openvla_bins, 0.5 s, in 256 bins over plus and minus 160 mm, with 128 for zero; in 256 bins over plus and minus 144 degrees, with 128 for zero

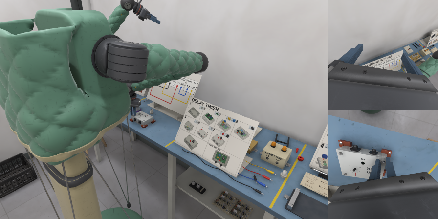R -222 32 1556, 1 87 49, -95 -14 27, 16. L -50 -586 1423, 83 31 46, 23 55 -80, 110. Base. Camera 840, -1 -87 -49

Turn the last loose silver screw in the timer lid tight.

128 128 128 127 82 102 37 128 128 128 128 128 128 255 128 128 128
